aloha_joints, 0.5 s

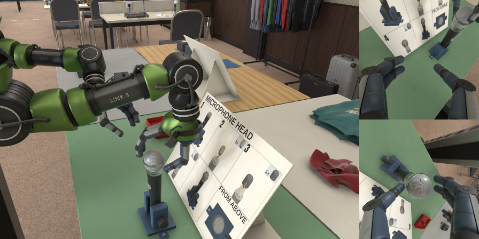R joints -3 1 104 -3 -98 -153, 408 -173 207, -50 22 -84, -77 34 55, 60, tips 0 -39 146, 12 37 147, -12 38 147. L joints -15 -29 117 57 -73 40, 348 21 200, 57 -42 -71, -60 -80 0, 60, tips 0 39 146, 12 -38 147, -12 -37 147. Torso joints 816. Base. Camera 333 -773 632, 19 86 -46, 98 -21 1
[-0.259, -0.514, 2.034, 0.987, -1.275, 0.704, 0.47, 0.000, 0.039, 0.146, 0.012, -0.038, 0.147, -0.012, -0.037, 0.147, -0.058, 0.016, 1.811, -0.056, -1.718, -2.679, 0.47, 0.000, -0.039, 0.146, 0.012, 0.037, 0.147, -0.012, 0.038, 0.147, 0.816, 0.000, 0.000, 0.000]

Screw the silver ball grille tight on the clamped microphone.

[-0.259, -0.514, 2.034, 0.988, -1.275, 0.703, 0.48, 0.000, 0.039, 0.146, 0.012, -0.038, 0.147, -0.012, -0.037, 0.147, -0.072, 0.021, 1.805, -0.048, -1.714, -2.760, 0.23, 0.000, -0.007, 0.136, 0.012, 0.012, 0.141, -0.012, 0.013, 0.141, 0.816, 0.000, 0.000, 0.000]
